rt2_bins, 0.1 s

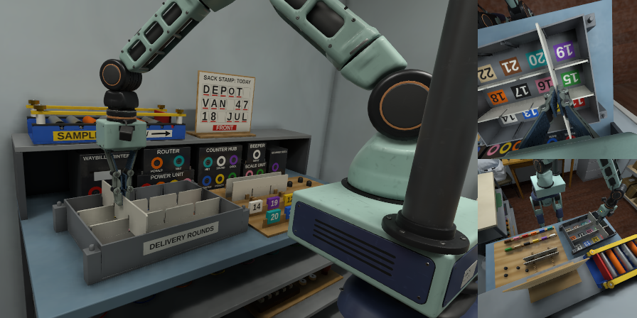R 504 297 895, 0 0 -100, -6 100 0, 3. Base. Camera -196 522 1171, 75 -62 -23, -62 -78 9

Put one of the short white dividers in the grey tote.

0 128 128 121 128 128 128 255 128 128 128
